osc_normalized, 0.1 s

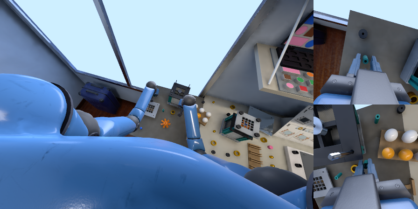R 500 -92 105, 29 -3 -96, -12 -99 -1, 15. L 592 185 31, 30 0 -96, 1 -100 0, 32. Base. Camera 91 17 871, 43 12 -89, 28 -96 0

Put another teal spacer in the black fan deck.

[0.000, 0.000, 0.000, 0.000, 0.000, 0.000, 1.00, 0.000, 0.000, 0.000, 0.000, 0.000, 0.000, 1.00, 0.000, 0.000, 0.000]
